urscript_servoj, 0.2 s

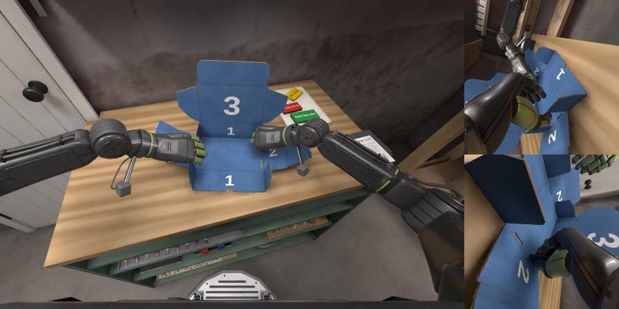R joints 47 39 -57 93 67 -45 -63, 560 -108 27, 58 1 -81, -1 100 0, 0, tips 13 40 124, 22 52 125, 4 52 124, -13 52 121, -28 51 109. L joints 68 61 -81 121 81 -37 -44, 438 124 101, 45 -10 -88, 4 99 -9, 32, tips 15 -23 124, 21 -70 125, 4 -70 125, -12 -70 122, -28 -73 109. Torso joints 458. Base. Head 0 52. Camera 97 2 560, 62 0 -79, 0 -100 0
servoj([0.8129, 0.6768, -0.9983, 1.6279, 1.1780, -0.7775, -1.0930]) # right
rq_move(255) # right
set_thumb([0.013, 0.040, 0.124]) # right
set_index([0.022, 0.052, 0.125]) # right
set_middle([0.004, 0.052, 0.124]) # right
set_ring([-0.013, 0.052, 0.121]) # right
set_little([-0.028, 0.051, 0.109]) # right
servoj([1.1818, 1.0649, -1.4099, 2.1063, 1.4090, -0.6508, -0.7655]) # left
rq_move(171) # left
set_thumb([0.015, -0.023, 0.124]) # left
set_index([0.021, -0.070, 0.125]) # left
set_middle([0.004, -0.070, 0.125]) # left
set_ring([-0.012, -0.070, 0.122]) # left
set_little([-0.028, -0.073, 0.109]) # left
set_torso([0.458])
set_base([0.000, 0.000, 0.0000])
set_head([-0.0014, 0.9019])

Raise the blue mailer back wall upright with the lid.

servoj([0.8100, 0.6739, -1.0017, 1.6153, 1.1868, -0.7802, -1.0969]) # right
set_thumb([0.026, 0.073, 0.106]) # right
set_index([0.019, 0.034, 0.116]) # right
set_middle([0.005, 0.047, 0.122]) # right
set_ring([-0.012, 0.048, 0.120]) # right
set_little([-0.029, 0.049, 0.109]) # right
servoj([1.1794, 1.0887, -1.4111, 2.1316, 1.3820, -0.6576, -0.7494]) # left
rq_move(170) # left
set_middle([0.004, -0.071, 0.125]) # left
set_ring([-0.012, -0.071, 0.122]) # left
set_base([0.000, 0.000, -0.0004])
set_head([-0.0004, 0.9004])
